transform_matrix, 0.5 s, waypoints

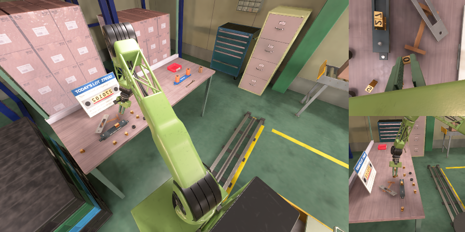R 908 -1 60, 4 46 -89, 87 42 25, 18. Base. Camera 2 145 886, 53 -42 -73, -62 -78 0
matrix: -0.487 0.873 0.037 0.908 0.785 0.418 0.457 -0.001 0.383 0.252 -0.889 0.060; gripper: 0.018
base: 0.000 0.000 0.000

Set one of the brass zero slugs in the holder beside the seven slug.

matrix: -0.764 0.640 -0.076 0.895 0.579 0.734 0.354 0.014 0.283 0.227 -0.932 0.064; gripper: 0.010
base: 0.000 0.001 0.000
